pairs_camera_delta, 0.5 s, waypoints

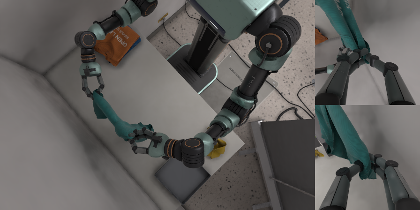R -276 -43 977, 7 94 34, -99 11 -12, 0, tips 0 -7 147, 12 6 147, -12 6 148. L -91 124 801, -86 -10 50, -42 70 -57, 0, tips 0 3 145, 12 -6 148, -12 -7 145. Base. Camera 1322, 0 -10 -99

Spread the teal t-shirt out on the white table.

R: position x=+24 y=-13 z=+64 rotation rx=+1.8 ry=-1.3 rz=+0.2 thumb thumb_x=+0 thumb_y=+32 thumb_z=-21 index index_x=+0 index_y=-23 index_z=-13 middle middle_x=+0 middle_y=-25 middle_z=-14 | L: position x=+22 y=-13 z=+54 rotation rx=+3.5 ry=+2.7 rz=-1.2 thumb thumb_x=+0 thumb_y=-27 thumb_z=-18 index index_x=+0 index_y=+26 index_z=-14 middle middle_x=+0 middle_y=+19 middle_z=-10 | base forward=+0 left=+0 turn_left=+0.0
